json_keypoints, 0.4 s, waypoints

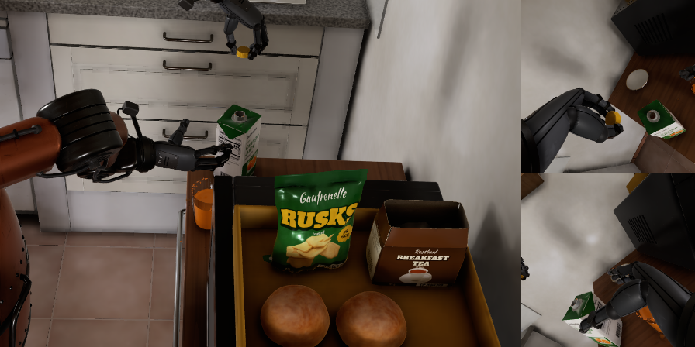R 500 259 1075, 58 81 -10, 80 -59 -12, 81, tips 13 -10 103, 18 89 104, 4 90 105, -11 90 102. L 566 389 1181, 1 -1 -100, -95 30 -1, 21, tips 12 -23 105, 17 -57 105, 3 -56 105, -11 -52 102. Camera 463 -847 2019, 10 73 -68, 99 -5 9
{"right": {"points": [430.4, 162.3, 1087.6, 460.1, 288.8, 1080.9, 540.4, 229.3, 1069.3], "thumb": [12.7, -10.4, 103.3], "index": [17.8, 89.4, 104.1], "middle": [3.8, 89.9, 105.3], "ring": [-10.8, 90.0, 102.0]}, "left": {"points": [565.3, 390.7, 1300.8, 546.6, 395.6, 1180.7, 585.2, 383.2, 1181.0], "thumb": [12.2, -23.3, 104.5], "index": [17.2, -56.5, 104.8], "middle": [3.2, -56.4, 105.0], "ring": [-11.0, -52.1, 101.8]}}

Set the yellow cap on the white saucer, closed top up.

{"right": {"points": [423.2, 152.7, 1091.1, 452.8, 279.2, 1084.3, 533.1, 219.8, 1072.8], "thumb": [12.5, -10.9, 102.7], "index": [17.7, 90.1, 103.4], "middle": [3.9, 90.4, 104.9], "ring": [-10.9, 90.0, 102.1]}, "left": {"points": [574.8, 382.8, 1299.4, 564.4, 384.7, 1179.2, 589.1, 377.3, 1179.7], "thumb": [13.5, -37.1, 100.7], "index": [17.6, -48.2, 103.2], "middle": [3.8, -51.4, 103.3], "ring": [-11.0, -52.0, 101.9]}}
